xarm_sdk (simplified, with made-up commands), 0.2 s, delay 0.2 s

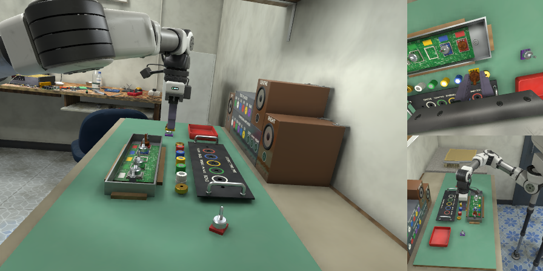R 700 75 97, -1 -1 -100, 16 99 -1, 21. Base. Camera 579 -616 272, 29 92 -27, 95 -27 12
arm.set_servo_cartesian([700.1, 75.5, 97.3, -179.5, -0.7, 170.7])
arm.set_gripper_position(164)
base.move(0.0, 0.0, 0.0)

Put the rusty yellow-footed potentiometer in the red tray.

arm.set_servo_cartesian([762.5, 149.6, 91.2, -179.7, -0.3, 170.7])
arm.set_gripper_position(1)
base.move(-0.2, 0.0, 0.0)
